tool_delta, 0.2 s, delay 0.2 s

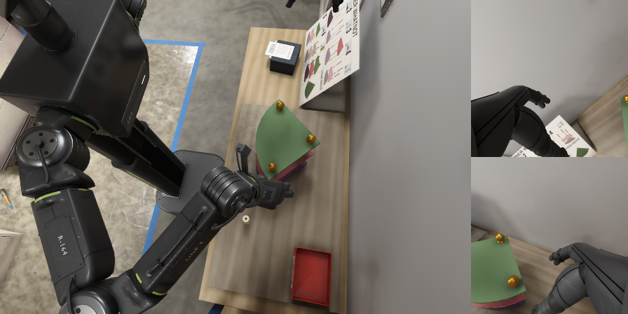R 32 585 143, -6 90 43, 94 20 -29, 81, tips 13 -11 103, 20 89 104, 5 90 105, -9 34 55, -18 33 50. L 136 394 489, 0 100 0, -99 0 17, 81, tips 13 11 103, 20 -89 104, 5 -90 105, -8 -33 56, -18 -33 50. Base. Camera 941, -8 94 34, 100 8 0

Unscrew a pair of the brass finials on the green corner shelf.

R555498539488466485500t500500500i500500500r500500500l500500500 L500501500500500500500t500500500i500500500m500500500r500500500l500501501 B500500500
